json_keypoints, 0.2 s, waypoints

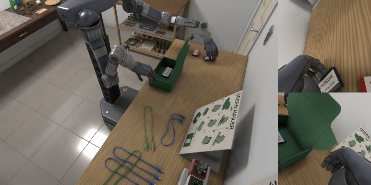R 450 -246 169, 12 6 -99, 90 42 14, 42, tips 15 18 124, 21 75 125, 4 75 125, -12 76 122, -27 77 110. L 710 303 20, 28 19 -94, -56 83 0, 44, tips 15 -17 124, 21 -77 125, 4 -76 125, -12 -72 122, -27 -73 109. Base. Camera 756 -826 848, -34 54 -77, 88 48 -5
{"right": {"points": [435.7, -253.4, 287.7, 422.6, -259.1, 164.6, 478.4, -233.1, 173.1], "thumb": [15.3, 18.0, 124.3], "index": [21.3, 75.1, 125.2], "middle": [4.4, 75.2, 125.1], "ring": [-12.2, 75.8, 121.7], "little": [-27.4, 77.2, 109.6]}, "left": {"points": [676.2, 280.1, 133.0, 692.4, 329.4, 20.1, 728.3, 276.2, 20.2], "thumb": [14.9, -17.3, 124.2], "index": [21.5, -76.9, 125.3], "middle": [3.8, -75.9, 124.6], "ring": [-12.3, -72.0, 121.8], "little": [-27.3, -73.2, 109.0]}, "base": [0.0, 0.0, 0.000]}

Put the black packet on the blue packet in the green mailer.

{"right": {"points": [436.0, -253.5, 287.6, 423.1, -259.0, 164.5, 478.4, -233.3, 173.0], "thumb": [15.4, 18.1, 124.3], "index": [21.3, 75.2, 125.1], "ring": [-12.2, 75.2, 121.8], "little": [-27.4, 77.4, 109.6]}, "left": {"points": [676.4, 280.3, 155.0, 696.9, 323.0, 42.1, 723.8, 283.1, 42.2], "thumb": [15.9, -34.0, 121.2], "index": [20.4, -64.8, 123.3], "middle": [3.8, -70.1, 123.7], "ring": [-12.3, -70.0, 121.8], "little": [-27.3, -72.2, 109.0]}}
